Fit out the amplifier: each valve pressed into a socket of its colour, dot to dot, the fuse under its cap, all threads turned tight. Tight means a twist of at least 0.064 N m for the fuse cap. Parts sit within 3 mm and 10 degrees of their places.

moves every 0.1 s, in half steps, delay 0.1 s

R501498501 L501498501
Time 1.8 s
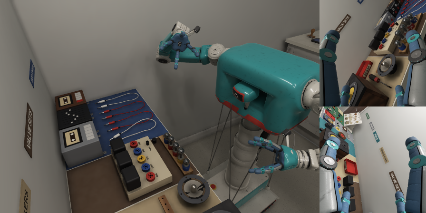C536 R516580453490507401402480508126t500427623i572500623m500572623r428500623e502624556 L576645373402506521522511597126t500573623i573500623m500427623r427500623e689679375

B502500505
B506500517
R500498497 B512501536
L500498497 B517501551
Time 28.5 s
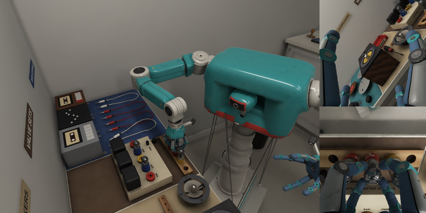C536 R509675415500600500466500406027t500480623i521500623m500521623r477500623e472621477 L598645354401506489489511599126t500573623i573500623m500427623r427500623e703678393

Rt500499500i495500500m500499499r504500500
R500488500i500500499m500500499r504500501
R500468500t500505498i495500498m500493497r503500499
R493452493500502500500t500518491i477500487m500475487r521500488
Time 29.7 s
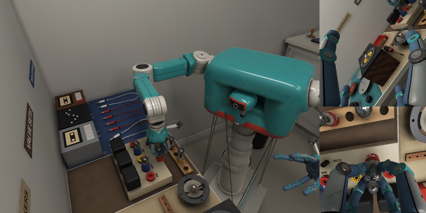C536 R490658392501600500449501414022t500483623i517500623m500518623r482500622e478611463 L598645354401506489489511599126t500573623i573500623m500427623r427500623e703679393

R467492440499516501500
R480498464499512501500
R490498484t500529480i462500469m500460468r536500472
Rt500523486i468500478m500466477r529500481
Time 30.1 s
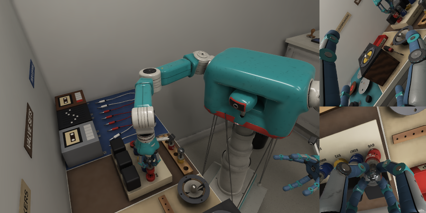C536 R482657379500600500438500421021t500483623i517500622m500518623r482500622e486611450 L598645354401506489489511599126t500573623i573500623m500427623r427500623e703679393

Rt500522487i470500480m500468479r528500483
hold
R501498501m500468478r528500482
R501506501497502500500
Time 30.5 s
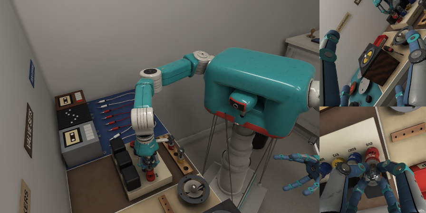C536 R482657378500600500438500421022t500483623i517500623m500518623r482500622e486611451 L598645354401506489489511599126t500573623i573500623m500427623r427500623e703679393

R501510501497504500500
R501510501
R501508501
R501508501
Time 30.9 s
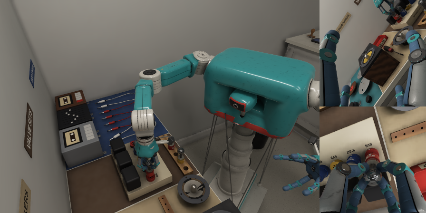C536 R482659378500600499437499423022t500483623i517500623m500518623r482500622e485612451 L598645354401506489489511599126t500573623i573500623m500427623r427500623e703679393

R501508501
R501510501
R500508500
R500504500
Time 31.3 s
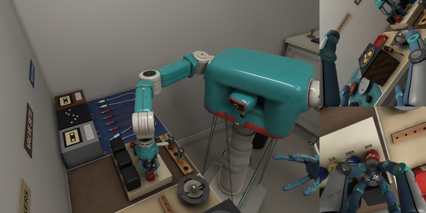C536 R482662378500600499437499422022t500483623i517500623m500518623r482500622e485614451 L598645354401506489489511599126t500573623i573500623m500427623r427500623e703679393

hold
hold
R501496501
R501498501
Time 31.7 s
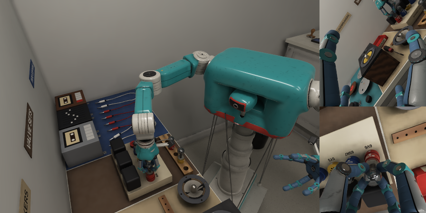C536 R482663379500600499437499422022t500483623i517500623m500518623r482500622e485614451 L598645354401506489489511599126t500573623i573500623m500427623r427500623e703679393

R501504501m499467478r527501483
R500512500
R500518500t500524485i468501477m499466475r529501481
R500526500t500526483i465500473m499463471r532501477
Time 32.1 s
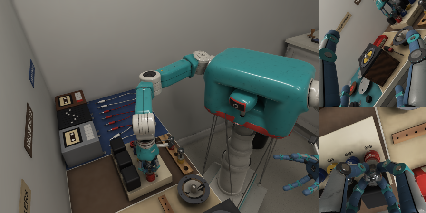C536 R482663379500600498437499422022t500483623i517500622m500518623r482500622e485614451 L598644355401506489489511599126t500573623i573500623m500427623r427500623e703679393

R500530500t500529480i462500469m499460467r535501474
R500532500t500530479i461500467m500460466r537500470
hold
Rm500460467
R500530500
hold
R500524500
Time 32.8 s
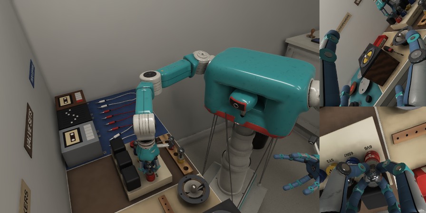C536 R482664379499600498437498422021t500483622i517500622m500518622r482500621e485615452 L598644355401506489489511599126t500573623i573500623m500427623r427500623e703679393

R500512500
R499500499
R500494500
R500488500
hold
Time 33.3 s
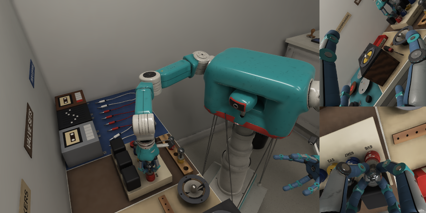C536 R482664379500600499437499422021t500483622i517500622m500518622r482500622e485615451 L598645354401506489489511599126t500573623i573500623m500427623r427500623e703679393

hold
R500492500t500526483i465500474m500464473r533500476
R500496500t500512494i483500491m500482491r516500492
R500498500t500499500i500500501m500500501r500500501
Rt500498500i502500500m500502500r499500500
Rt500497500i502500500m500503500r498500500
Rt500497499i503500499m500503499r497500499
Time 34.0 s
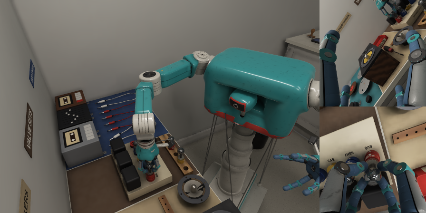C536 R482663379500600499437499422027t500480623i520500623m500520623r480500623e485615452 L598645354401506489489511599126t500573623i573500623m500427623r427500623e703679393

Rt500495500i506500500m500506500r494500500
Rr494500500
R501492501t500494500i507500500m500506500r493500500
R501472501t500490500i510500500m500510500r490500501
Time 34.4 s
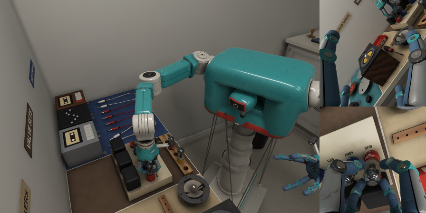C536 R482664379500600499437499422037t500475623i525500623m500525623r474500622e485615451 L598645354401506489489511599126t500573623i573500623m500427623r427500623e703679393

R503454506497502500500i509500500
R514444526490508504500e472470538
R522450549483512508500
R528472564476516509500
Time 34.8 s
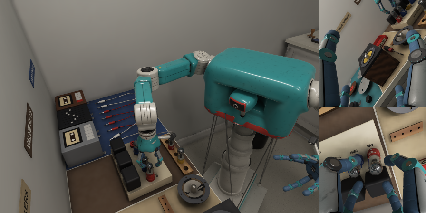C536 R484654382497600494434494425054t500466623i534500623m500534623r466500623e483611455 L598645354401506489489511599126t500573623i573500623m500427623r427500623e703679393

R534494573474518511500
R541504580476520509500
R546510586480522505500
R545516587489520500500e479500573
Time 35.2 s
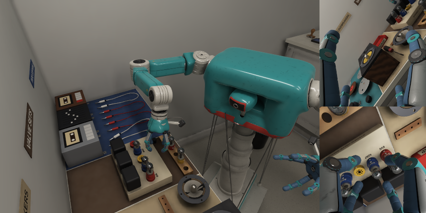C536 R491653398488596476425475438055t500466623i535500623m500534623r466500623e472610475 L598645354401506489489511599126t500573623i573500623m500427623r427500623e703678393

R545524587499520496500
R543528583506520492500
R538528577510516490500
R533524566510514490500
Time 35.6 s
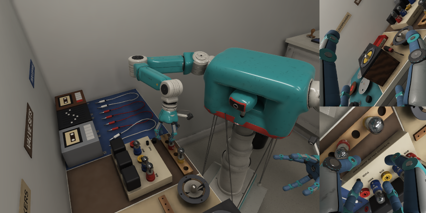C536 R500659416487597477416477451055t500466623i535500623m500534623r466500623e469611488 L598645354401506489489511599126t500573623i573500623m500427623r427500623e703679392

R524516546509510492500
R514510526
R504502510501502499500
R501498501
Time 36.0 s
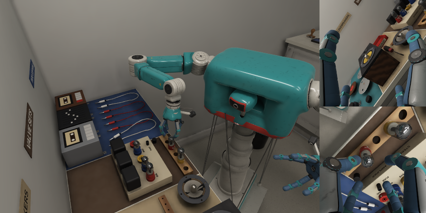C536 R505663425491598482412484455055t500466623i535500623m500534623r466500623e468612493 L598645354401506489489511599126t500573623i573500623m500427623r427500623e703679392

hold
Ri499500500m500499500r501500500
R500504500507500496500t500504500i495500500m500495500r505500500
R500512500517500492500
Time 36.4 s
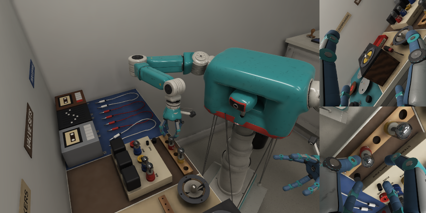C536 R505663425491598483412484455055t500466623i534500623m500534623r466500623e468612493 L598645354401506489489511599126t500573623i573500623m500427623r427500623e703679393

R499522499523498489500t500504500i495500500m500495500r505500500
R499530499521498488500t500504500i495500500m500495500r505500500
R500534500514500492500t500504500i495500500m500495500r505500500
R501534501t500504500i495500500m500495500r505500500
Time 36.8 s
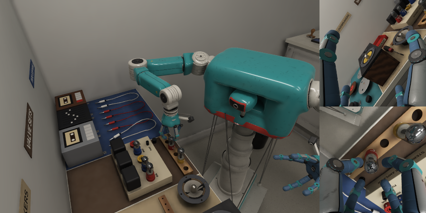C536 R505669425499600498412499453043t500471623i528500623m500528623r472500623e469615489 L598645354401506489489511599126t500573623i573500623m500427623r427500623e703679393

R501528501t500504500i495500500m500495500r505500500
R500518500500500500500t500504500i495500500m500495500r506500500
R500508500t500504500i495500500m500495500r506500500
R500502500t500504500i495500500m500495500r506500500
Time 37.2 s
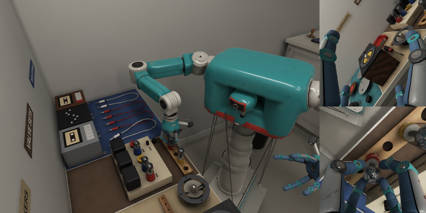C536 R505675425500600500411500454031t500477623i522500623m500522623r479500623e469619488 L598645354401506489489511599126t500573623i573500623m500427623r427500623e703679393

Rt500504500i495500500m500495500r506500500
Rt500504501i497500500m500495500r501500500
Rt500501500i496500499m500497499r505500498
R501484501t500513493i479500488m500480488r523500487
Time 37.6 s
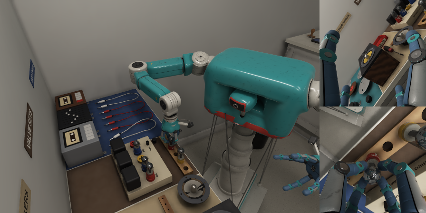C536 R505675425500600500411500454026t500479624i520500624m500519624r480500624e469619488 L598645354401506489489511599126t500573623i573500623m500427623r427500623e703679393

R501464501t500524485i465500475m500466475r536500474
R489444500500490500500t500529479i460500466m500461467r541500465
R469432499500474500500m500463469r539500467
R449432499500456500500
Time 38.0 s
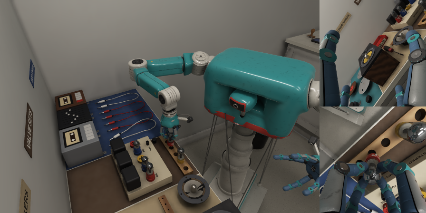C536 R501664425500600500416500445022t500481622i518500623m500516622r483500622e469614489 L598645354401506489489511599126t500573623i573500623m500427623r427500623e703679393

R435438499500440500500e501462524
R424446498500430500500t500528481e499470525
R421456498500430500500
R417470497500428500500
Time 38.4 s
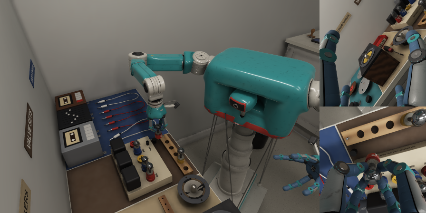C536 R488654425501600500446500416022t500481622i518500623m500516622r483500622e468608493 L598645354401506489489511599126t500573623i573500623m500427623r427500623e703679393

R414482497499428501500
R412496498499430501500
R412508498499434501500
R432520499500448500500
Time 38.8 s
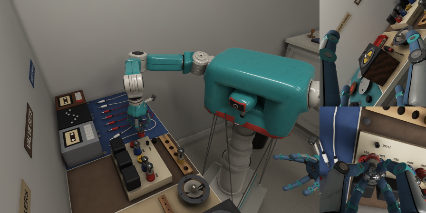C536 R466652424501600500502500400022t500481622i518500623m500516622r483500622e468609496 L598645354401506489489511599126t500573623i573500623m500427623r427500623e703679392

R462528498500468500500
R486524500500484503500
R496510501
hold
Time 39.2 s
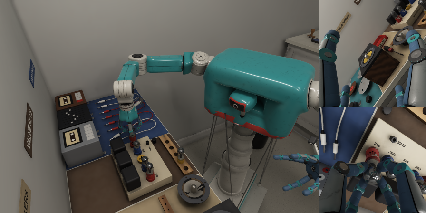C536 R460657424500600500517500402022t500481622i518500623m500516622r483500622e468611495 L598645354401506489489511599126t500573623i573500623m500427623r427500623e703679392

hold
R501502499503504497500
R500508497506506497500
R500510497504504499500
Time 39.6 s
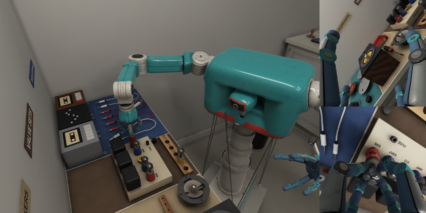C536 R460658424501600502515502401022t500481622i518500623m500516622r483500622e468612495 L598645354401506489489511599126t500573623i573500623m500427623r427500623e703679392

R501510499
R501510501
R501508501
R501510501
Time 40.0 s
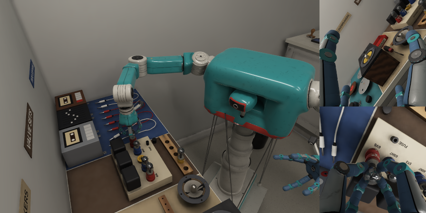C536 R460660423501600503514503401022t500481622i518500623m500516622r483500622e468613493 L598645354401506489489511599126t500573623i573500623m500427623r427500623e703679392

R501510501i460499466m501464470r538499468
hold
hold
R500498500
hold
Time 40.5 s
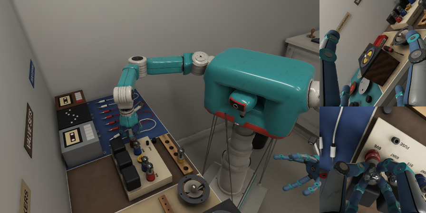C536 R460662423501600503514503401022t500481622i518500623m500516622r483500622e468614493 L598645354401506489489511599126t500573623i573500623m500427623r427500623e703679392

hold
R501504501
R501510501
R501516501t500528480i460499466m501464470r538499468
R501520501i460499466m501464470r538499468
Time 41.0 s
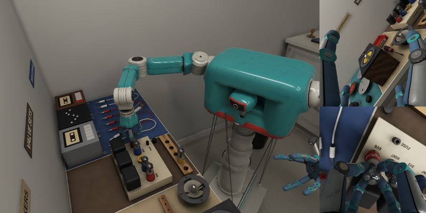C536 R460663423501600503514503401022t500481622i518500622m500516622r483500622e468615494 L598645354401506489489511599126t500573623i573500623m500427623r427500623e703679392

R500526500i461499467m501464471r538499469
R500528500t500527481i461500468m500463469r539500467
R501528501
hold
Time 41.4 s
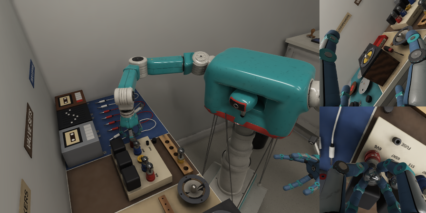C536 R460664423500600502514502401021t500481621i518500622m500516621r484500622e468615494 L598644355401506489489511599126t500573623i573500623m500427623r427500623e703679392

hold
R500514500
R500502500
R500494500
R500488500e500490497
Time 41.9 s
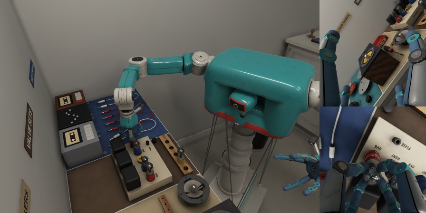C536 R460664423501600503514503401022t500481621i518500622m500516621r484500622e468615493 L598645354401506489489511599126t500573623i573500623m500427623r427500623e703679392

R500488500500500500500e500490497
Re500494497
hold
hold
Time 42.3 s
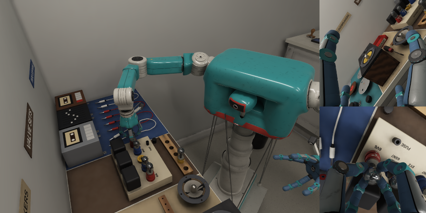C536 R460664423501600503514503401022t500480621i518500622m500516621r484500622e468614493 L598645354401506489489511599126t500573623i573500623m500427623r427500623e703679392

R500492500t500522488i468500478m500470479r531500478
R500496500t500508497i487500495m500488495r512500495
R500498500t500499500i501500500m500501500r499500500
Rt500498500i502500500m500502500r498500500
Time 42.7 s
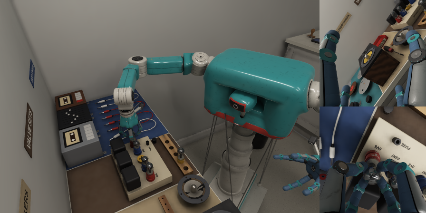C536 R460663423501600503514503401023t500479622i519500623m500516622r483500623e468614494 L598644354401506489489511599126t500573623i573500623m500427623r427500623e703679392

Rt500497499i502500499m500503499r498500499
Ri502500499r498500499
R501498501t500500499i500500499m500501500r499500500
R501482501t500491501i511500500m500512501r487500501
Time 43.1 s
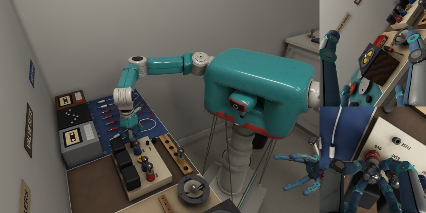C536 R460664423501600503514503401029t500476621i522500622m500519621r480500622e468614493 L598645354401506489489511599126t500573623i573500623m500427623r427500623e703679392

R501460501t500488502i513500501m500515502r485500501
R520446495493508504500t500490502m500514501
R548444487483516508500r492500500
R574462482474526511500
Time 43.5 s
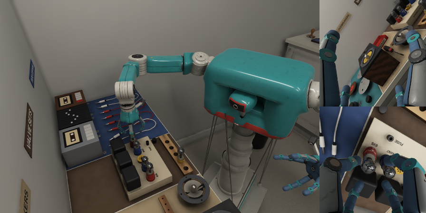C536 R465654422498600497509497400055t500465623i534500623m500533623r466500623e468610495 L598645354401506489489511599126t500573623i573500623m500427623r427500623e703679392

R591486474466532513500m500502500
R600504471467534512500i501500500
R603510468474536508500
R601518467484534498500e505512445
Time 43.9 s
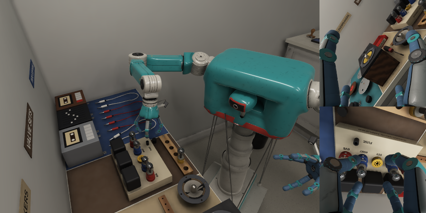C536 R483653415487597478488476404056t500465624i535500623m500535623r464500623e468610496 L598645354401506489489511599126t500573623i573500623m500427623r427500623e703679392

R598524467493530490500e510516429
R593528469500528486500e513522427
R588530471505526482500
R573524475505522485500
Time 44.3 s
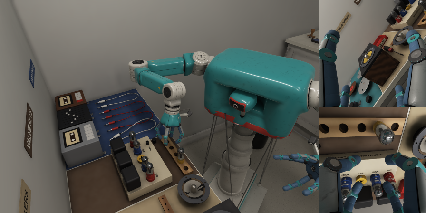C536 R504659408488597477465475410057t500465624i535500623m500535623r464500623e470614482 L598645354401506489489511599126t500573623i573500623m500427623r427500623e703679392

R553518483503516489500
R530508491502508493500
hold
hold
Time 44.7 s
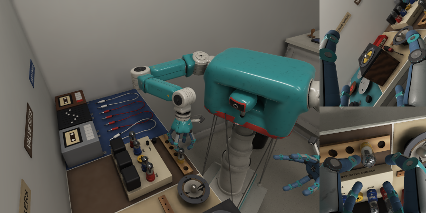C536 R514663404493598480455480413057t500465624i535500623m500535623r464500623e473618472 L598645354401506489489511599126t500573623i573500623m500427623r427500623e703679393

hold
hold
R500504500513500496500t500506500i495500500m500495500r505500500
R501514499523500492500
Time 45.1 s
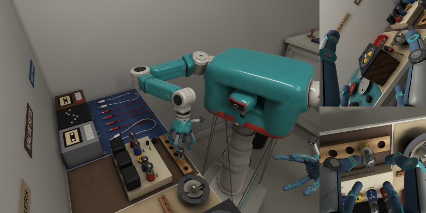C536 R514663405494598482455481413056t500465624i535500623m500535623r464500623e473618472 L598645354401506489489511599126t500573623i573500623m500427623r427500623e703679393

R501522499526500492500t500506500i495500500m500495500r505500500
R500528500523500492500t500506500i495500500m500495500r505500500
R500528500514500495500t500506500i495500500m500495500r505500500
R501526501t500506500i495500500m500495500r505500500
